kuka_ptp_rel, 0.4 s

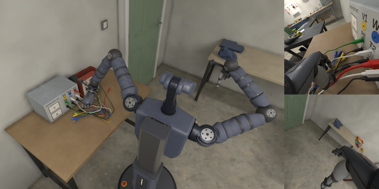R joints 119 47 -78 106 -94 97 -122, 506 -186 397, 0 0 -100, 100 0 0, 96, tips 15 -12 123, 21 106 124, 4 106 125, -13 107 122, -28 104 102. L joints 139 44 116 103 -24 40 -31, 60 654 57, -6 19 -98, 95 30 0, 0, tips 18 -38 106, 19 -56 107, 6 -44 74, -10 -40 66, -21 -39 60. Torso joints 656. Base. Camera -583 -149 1107, 66 32 -68, 49 -87 7

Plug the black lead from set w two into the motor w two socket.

R: PTP_REL {A1 -0.01, A2 0.05, A3 0.01, A4 0.02, A5 0.01, A6 -0.01, A7 -0.02}
L: PTP_REL {A1 -5.32, A2 0.96, A3 3.37, A4 -1.11, A5 -4.00, A6 -6.27, A7 -0.20}
